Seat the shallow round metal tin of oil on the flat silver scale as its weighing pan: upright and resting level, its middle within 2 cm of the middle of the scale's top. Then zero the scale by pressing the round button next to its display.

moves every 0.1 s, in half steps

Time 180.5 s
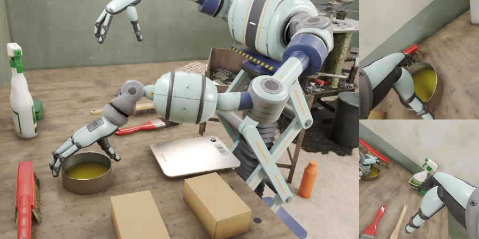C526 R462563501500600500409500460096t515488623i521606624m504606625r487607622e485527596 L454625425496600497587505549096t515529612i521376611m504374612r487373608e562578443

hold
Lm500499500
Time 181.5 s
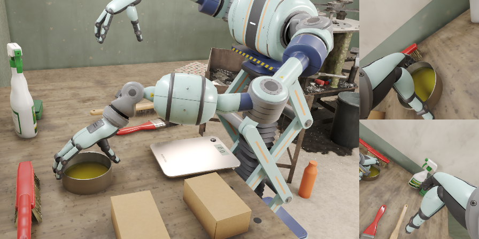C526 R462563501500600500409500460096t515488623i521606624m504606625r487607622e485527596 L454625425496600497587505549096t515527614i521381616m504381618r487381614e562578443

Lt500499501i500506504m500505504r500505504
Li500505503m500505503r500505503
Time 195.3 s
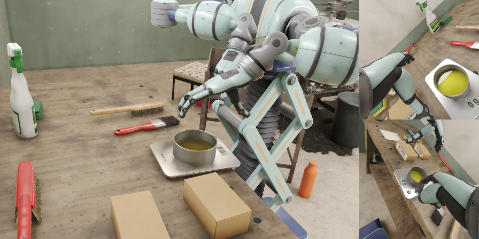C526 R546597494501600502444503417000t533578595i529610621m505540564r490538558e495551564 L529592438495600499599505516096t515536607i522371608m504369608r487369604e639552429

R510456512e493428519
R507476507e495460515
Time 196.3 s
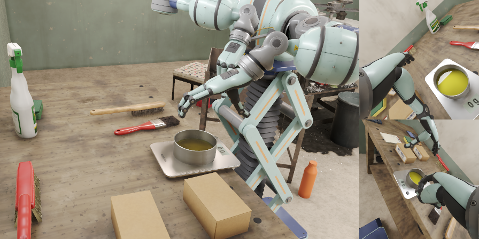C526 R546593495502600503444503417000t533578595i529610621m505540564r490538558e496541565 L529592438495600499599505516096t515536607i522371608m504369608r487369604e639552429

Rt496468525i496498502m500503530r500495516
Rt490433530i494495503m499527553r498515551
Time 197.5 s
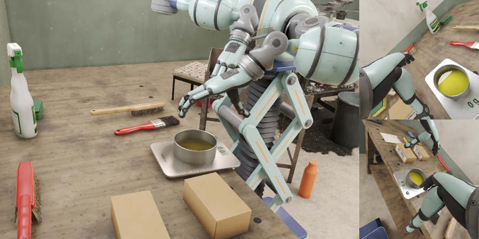C526 R546593495502600503444503417096t515488623i521605624m504606625r487607622e496541565 L529592438495600499599505516096t515536607i522371608m504369608r487369604e639552429

hold
hold
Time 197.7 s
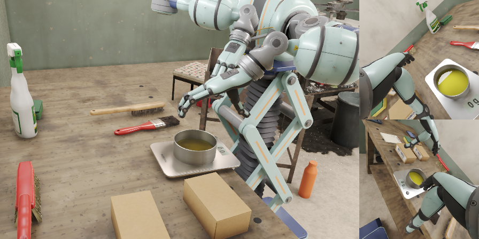C526 R546593495502600503444503417096t515488623i521605624m504606625r487607622e496541565 L529592438495600499599505516096t515536607i522371608m504369608r487369604e639552429

hold
hold
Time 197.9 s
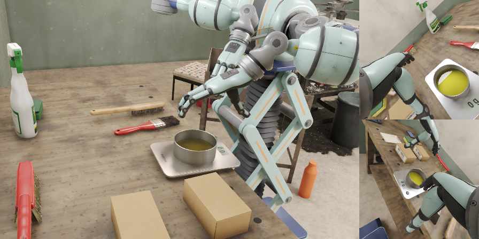C526 R546593495502600503444503417096t515488623i521605624m504606625r487607622e496541565 L529592438495600499599505516096t515536607i522371608m504369608r487369604e639552429

hold
hold
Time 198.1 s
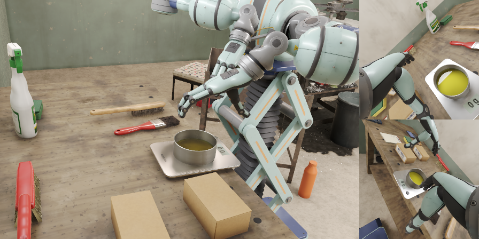C526 R546593495502600503444503417096t515488623i521605624m504606625r487607622e496541565 L529592438495600499599505516096t515536607i522371608m504369608r487369604e639552429

hold
hold
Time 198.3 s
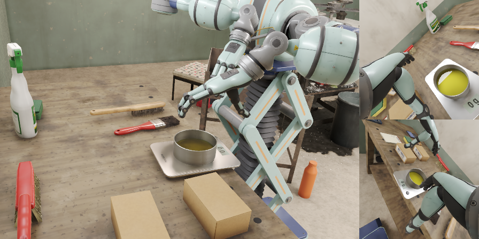C526 R546593495502600503444503417096t515488623i521605624m504606625r487607622e496541565 L529592438495600499599505516096t515536607i522371608m504369608r487369604e639552429

done
